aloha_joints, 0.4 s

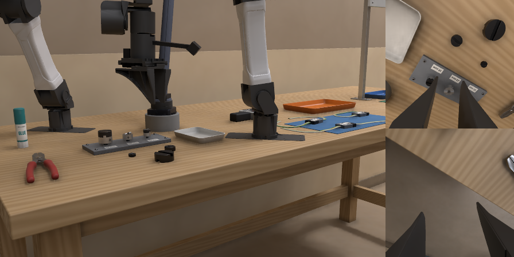R joints 1 26 72 83 89 -3, 400 -296 127, -1 1 -100, -6 100 1, 75. L joints 63 6 99 73 90 -46, 216 68 117, 2 -4 -100, 95 -32 3, 34. Camera 1044 369 221, -95 -25 -20, -25 97 -2
[1.094, 0.100, 1.734, 1.266, 1.575, -0.803, 0.45, 0.009, 0.448, 1.252, 1.447, 1.556, -0.046, 1.00]

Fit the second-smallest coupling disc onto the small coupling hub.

[0.919, 0.029, 1.800, 1.291, 1.575, -0.993, 0.45, 0.009, 0.448, 1.252, 1.447, 1.556, -0.046, 1.00]
